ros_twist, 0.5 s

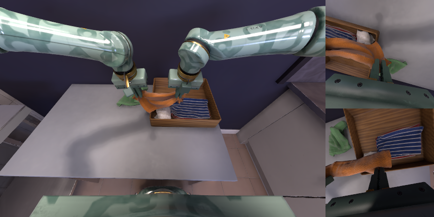R 483 -68 1009, 20 9 -97, 1 -100 -9, 3. L 487 103 1008, 20 -9 -97, 1 100 -9, 6. Base. Head 0 52. Camera 153 -1 1338, 62 0 -79, 0 -100 0

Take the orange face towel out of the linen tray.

right_twist: {linear: {x: 0.000, y: 0.000, z: 0.000}, angular: {x: 0.00, y: 0.00, z: 0.00}}
right_gripper: {position: 0.000}
left_twist: {linear: {x: 0.000, y: 0.001, z: 0.000}, angular: {x: 0.00, y: 0.00, z: 0.00}}
left_gripper: {position: 0.007}
cmd_vel: {linear: {x: 0.000, y: 0.250}, angular: {z: -0.002}}
head: {pan: 0.00, tilt: 0.00}
